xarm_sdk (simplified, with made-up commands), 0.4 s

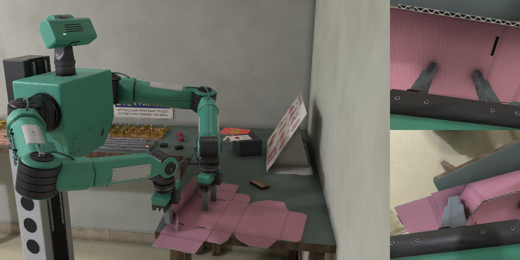R 526 -175 35, 0 19 -98, 1 98 19, 0. L 595 24 15, 1 0 -100, 3 100 0, 67. Base. Camera 1064 -1329 714, -34 89 -29, 93 36 -1
right.set_servo_cartesian([526.5, -174.7, 35.0, 168.8, -0.2, 179.3])
right.set_gripper_position(0)
left.set_servo_cartesian([594.8, 23.6, 15.0, -179.9, 0.8, 178.3])
left.set_gripper_position(516)
base.move(0.0, 0.0, 0.0)

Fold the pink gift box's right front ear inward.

right.set_servo_cartesian([546.0, -109.5, 26.9, 168.9, 0.1, 179.2])
left.set_servo_cartesian([592.4, 24.0, 0.8, -179.0, 0.4, 177.8])
left.set_gripper_position(513)
